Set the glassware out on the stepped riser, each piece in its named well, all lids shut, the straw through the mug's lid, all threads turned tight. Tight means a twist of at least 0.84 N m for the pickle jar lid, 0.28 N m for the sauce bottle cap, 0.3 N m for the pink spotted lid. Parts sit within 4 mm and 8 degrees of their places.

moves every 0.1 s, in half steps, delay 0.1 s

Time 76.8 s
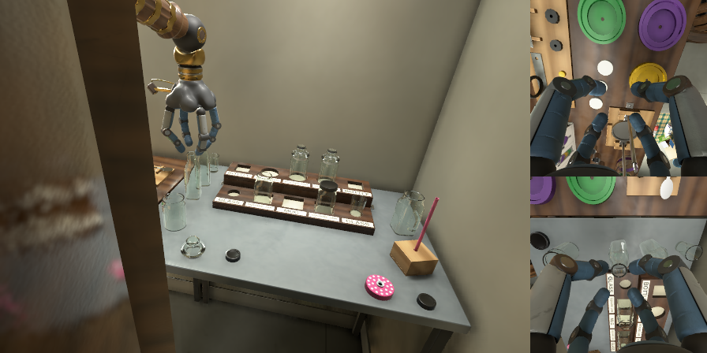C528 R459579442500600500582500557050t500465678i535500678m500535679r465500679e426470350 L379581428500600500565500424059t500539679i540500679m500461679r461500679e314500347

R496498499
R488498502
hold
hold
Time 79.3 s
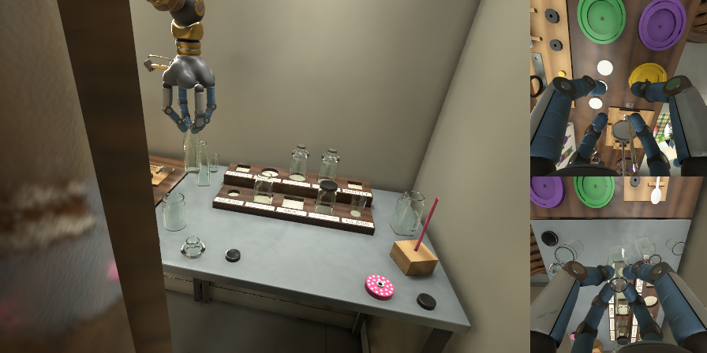C528 R458562443500600501582500557023t500478679i522500679m500521679r479500679e423460349 L379581428500600500566500424059t500539679i540500679m500461679r461500679e314500347

R529430518500502500500i483500491m500481490e511468526
R532452521500504500500
R539474521
R540492525500504500500
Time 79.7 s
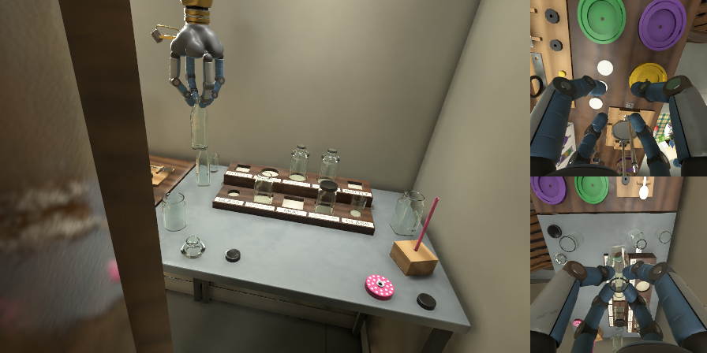C528 R464547447500600500584500555023t500478679i522500679m500521679r480500679e424452353 L379581428500600500565500424059t500539679i540500679m500461679r461500679e314500347

R546514531500504500500
R554534535500506500500
R562554540500506500500e551532557
R568566545503506501500e562540566
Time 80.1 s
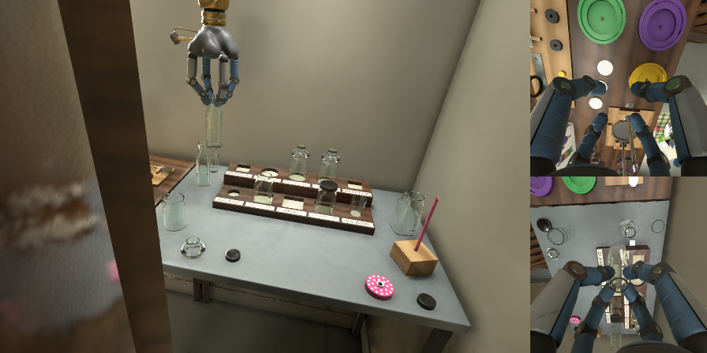C528 R473550454500600499585500552023t500478679i522500679m500521679r480500679e430455362 L379581428500600500565500424059t500539679i540500679m500461679r461500679e314500347

R570570546503506501500e567544562
R567568541502506499500e567546555
R553552531502506499500
R537536521503504501500
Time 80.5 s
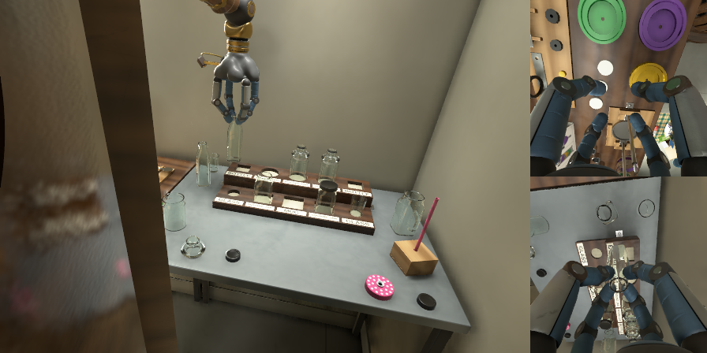C528 R488565465500600499588500548023t500478679i522500679m500521679r480500679e444464375 L379581428500600500565500424059t500539679i540500679m500461679r461500679e314500347

R518516509
R504502501
hold
hold
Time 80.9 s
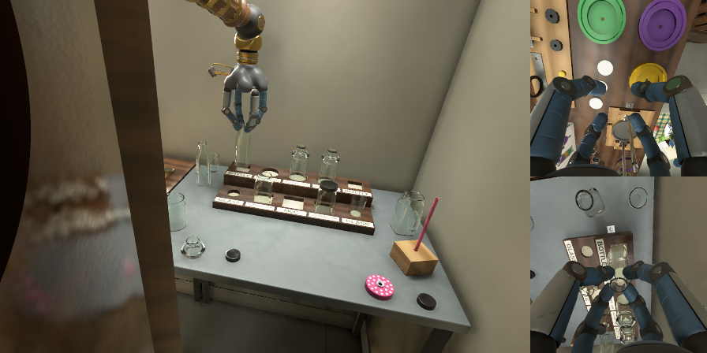C528 R492570468500600500589500547023t500478679i522500679m500521679r480500679e449467378 L379581428500600500565500424059t500539679i540500679m500461679r461500679e314500346

R506510498
R506520498
R505522496
R503518497
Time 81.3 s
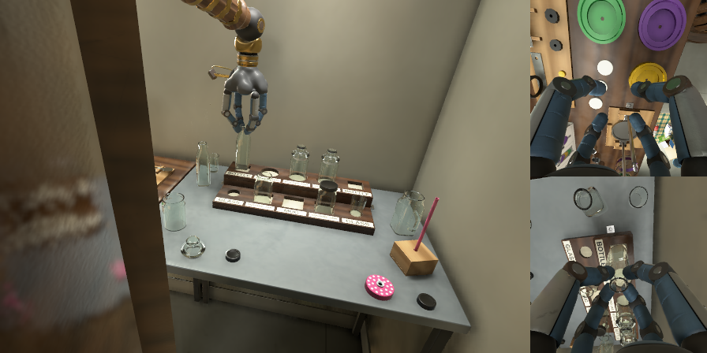C528 R493573468500600500589500547023t500478679i522500679m500521679r480500679e450469378 L379581428500600500565500424059t500539679i540500679m500461679r461500679e314501347

R501510497
hold
hold
hold
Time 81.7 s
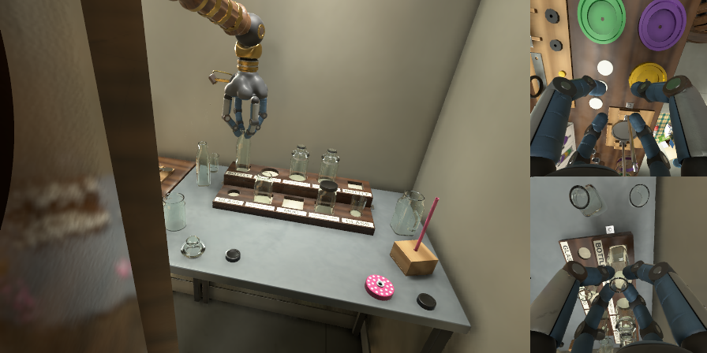C528 R493576468500600500589500547023t500478679i522500679m500521679r480500679e450471378 L379581428500600500565500424059t500539679i540500679m500461679r461500679e314500347

Rt500509495i487501493m499485492r514500492
R501496497t500503499i495500498m500495498r505500498
Rt500499500i501500500m500501500r499500500
Rt500499500i501500500m500501500r499500500
R503496497t500498499i502500499m500502499r499500499
R501492497t500498499i502500499m500502499r498500499
R500472500t500495500i505500500m500507500r493500500e499482504
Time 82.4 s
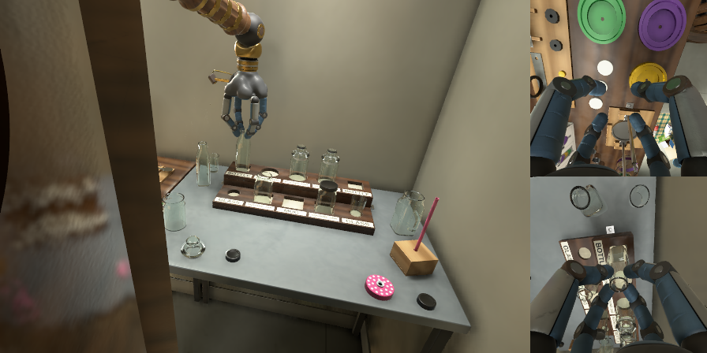C528 R493575468500600500588500547027t500476679i524500679m500523679r477500679e450470378 L379581428500600500565500424059t500539679i540500679m500461679r461500679e314501347

R497452503t500490500i510500500m500512500r488500500e494472502
R484446510502498499500t500485500i514500500m500515500r484500500e491474499
R472458518504496499500t500489500m500512500e493482498
R457482529508494497500e497496499
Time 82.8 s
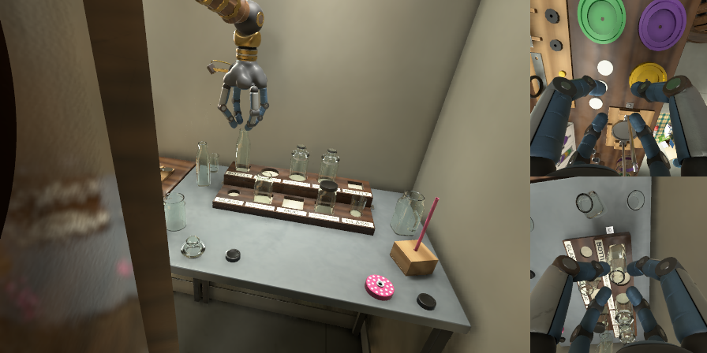C528 R491567469500600501588500547048t500465679i533500678m500533679r467500679e448465378 L379581428500600500565500424059t500539679i540500679m500461679r461500679e314500347

R445510537510492499500
R436538543512492498500
R435558545512492498500
R440572541510492499500
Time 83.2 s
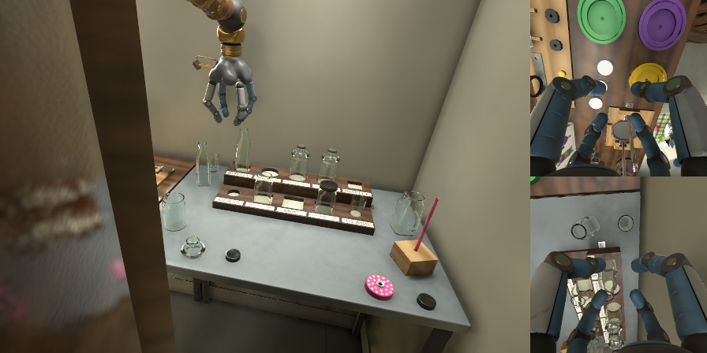C528 R479568478502600507586495551061t500460679i540500679m500540679r460500679e448467377 L379581428500600500565500424059t500539679i540500679m500461679r461500679e314500347

R450582534510492499500e543552515
R463592523510494499500e550558517
R473594515e561560518
R487584506505498503500e561552519
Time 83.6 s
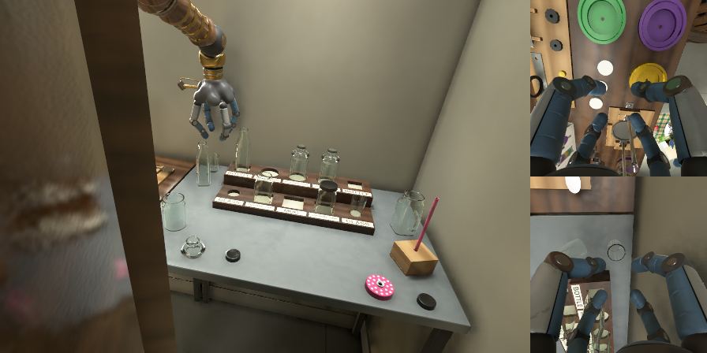C528 R468586486504599513583490555061t500460679i540500679m500540679r460500679e455478379 L379581428500600500565500424059t500539679i540500679m500461679r461500679e314500347

R496562501e554538516
R501532497
hold
hold
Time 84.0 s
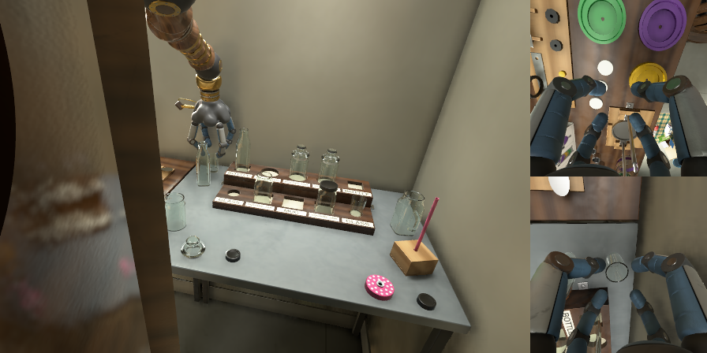C528 R465600487503599515582489556061t500460679i540500679m500540679r460500679e464486381 L379581428500600500565500424059t500539679i540500679m500461679r461500679e314500346

hold
hold
hold
hold
R503496497
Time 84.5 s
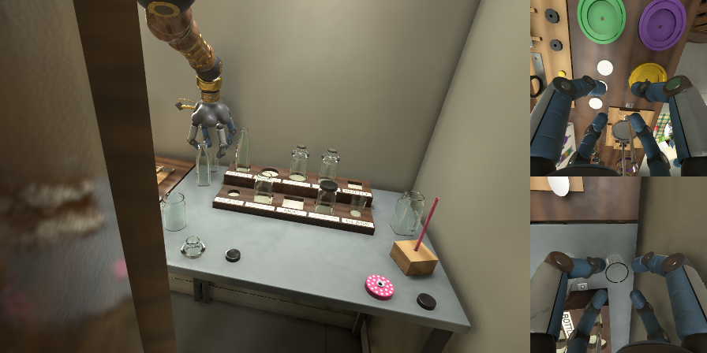C528 R465600487502599515582489556061t500460679i540500679m500540679r460500679e464486381 L379581428500600500565500424059t500539679i540500679m500461679r461500679e314500347

hold
R503496497
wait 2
R501510496t500505500i496500500m500495500r505500500
R499524496
R499530496t500505500i496500500m500495500
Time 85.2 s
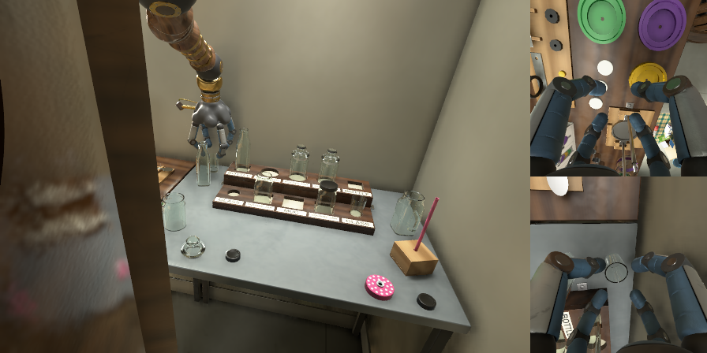C528 R465601488502599515582489556060t500461679i539500679m500540679r460500679e465487381 L379581428500600500565500424059t500539679i540500679m500461679r461500679e314500347

R499528496t500505500i495500500m500494500r505500500
R501518496t500505500m500495500r505500500
R503510495t500505500i495500500m500494500r505500500
Rt500505500i495500500m500494500r505500500
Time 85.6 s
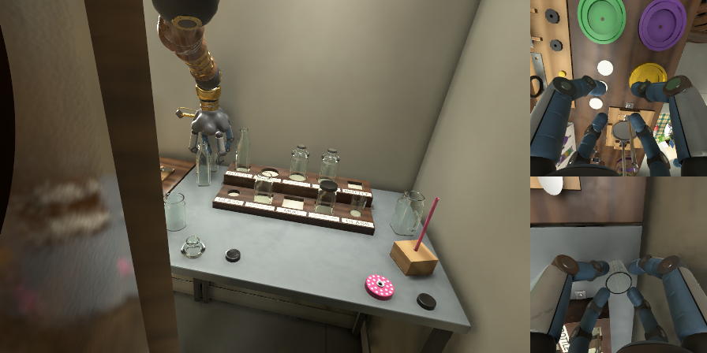C528 R465608488503599515582489556045t500468679i534500679m500533679r467500679e472491383 L379581428500600500565500424059t500539679i540500679m500461679r461500679e314500347

R503498495t500505500i495500500m500494500r505500500
Rt500505500i495500500m500494500r505500500
Rt500499500i495500500m500499499r505500500
Rt500503498i496500498m500494497r504500498
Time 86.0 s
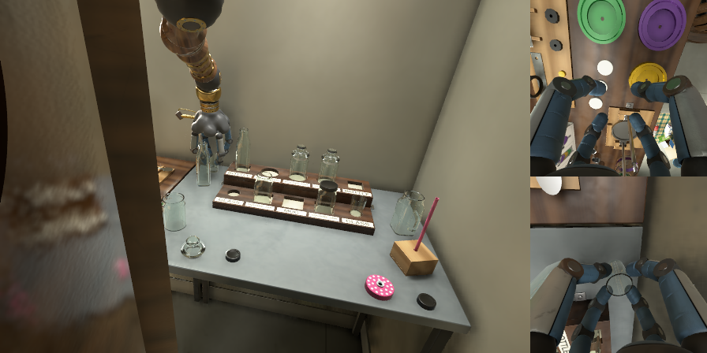C528 R465608488503599515582489556037t500472680i529500679m500528680r472500679e473491384 L379581428500600500565500424059t500539679i540500679m500461679r461500679e314500346

R504494494t500508496i491500495m500488494r509500495
R504480494t500512495i486500492m500483492r514500492
R503458495t500511495r514500493
R503434489e445466487
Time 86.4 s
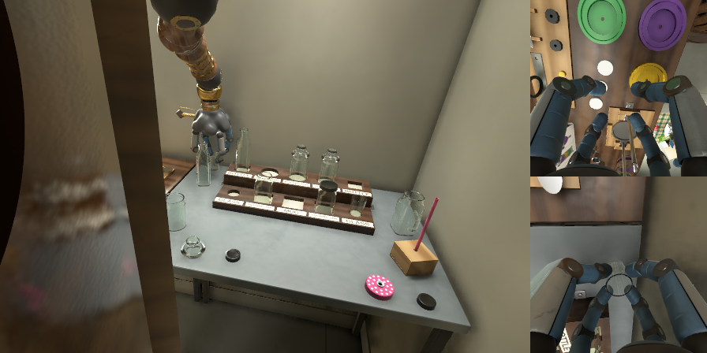C528 R465606488502599515582490556035t500473679i527500678m500527679r473500678e471490383 L379581428500600500565500424059t500539679i540500679m500461679r461500679e314500347

R509418482e432456481
R512414473499500498500e432454474
R519418462e435456471
R526422451e438460466
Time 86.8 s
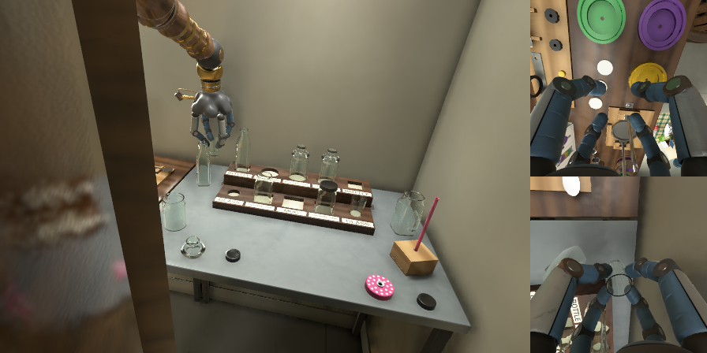C528 R467589484502599516582489556035t500473679i527500678m500527679r473500678e454481377 L379581428500600500566500424059t500539679i540500679m500461679r461500679e314500346

R531428441e441460463
R537436428e444464460
R542444418e447468456
R542456416e457478460
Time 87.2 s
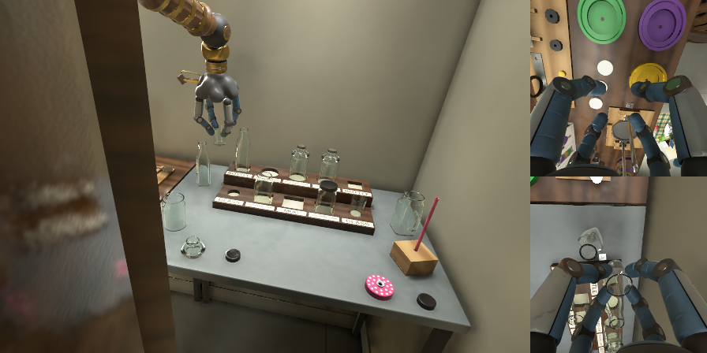C528 R472576472502599516582489556035t500473679i527500678m500527679r473500678e439472367 L379581428500600500565500424059t500539679i540500679m500461679r461500679e314500347

R540468423e467486465
R536488431e478496473
R534504438e483502476
R530520446
